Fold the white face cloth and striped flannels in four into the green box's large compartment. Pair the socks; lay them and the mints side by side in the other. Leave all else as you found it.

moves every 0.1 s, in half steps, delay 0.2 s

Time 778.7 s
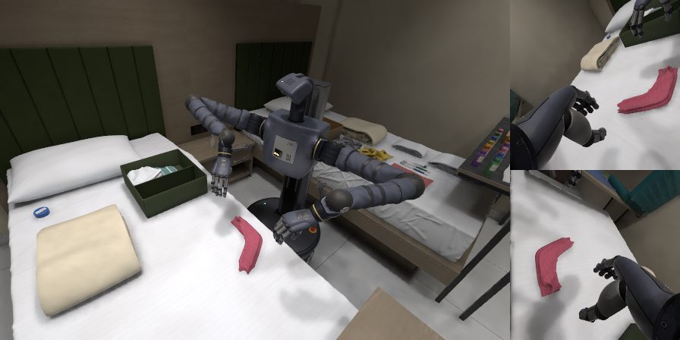C534 R477663460499600494492494400080t515499624i521594626m504594625r488595622l472596606e429601550 L536655390483599499598517507040t515481624i521425625m504426625r488425621l473423609e642615418

R548530461500488500500 L502500496
R547528462500490500500 L502500499
R548530461500490500500e520508432 L503500498
R547530459500490500500
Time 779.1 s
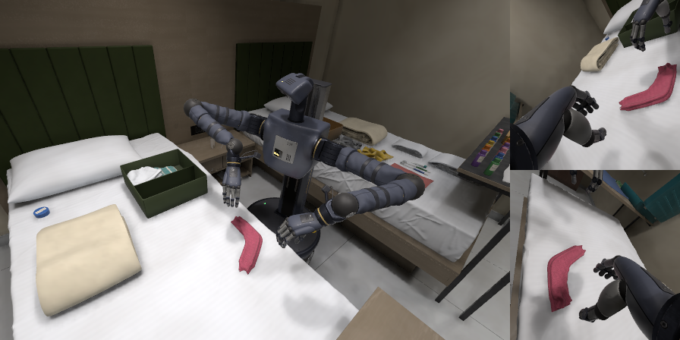C534 R490669451500600496503496400080t515499624i521594626m504594625r488595622l472596606e431601533 L538654386483598499598517503040t515481624i521425625m504426625r488425621l473423609e642616418

R546530460500490500500 L503498498
R547530462502490499500 L502500496
R548530461502488499500 L502500496
R548530461500488500500e533516443
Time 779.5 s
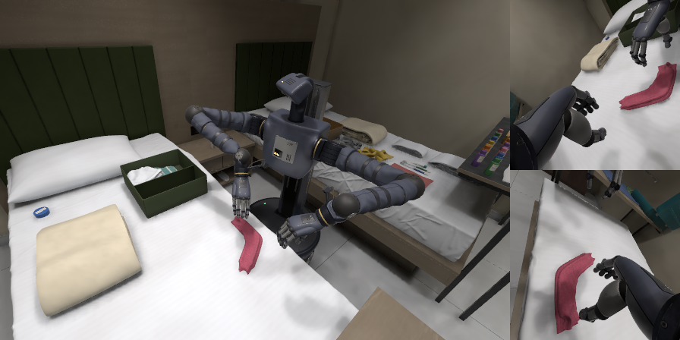C534 R501676442500600496511496401080t515499624i521594626m504594625r488595622l472596606e436604518 L539654385483598499598517503040t515481624i521425625m504426625r488425621l473423609e643616418

R547530462500490500500 L503498498
R543528464500490500500
R528516478
L500500500
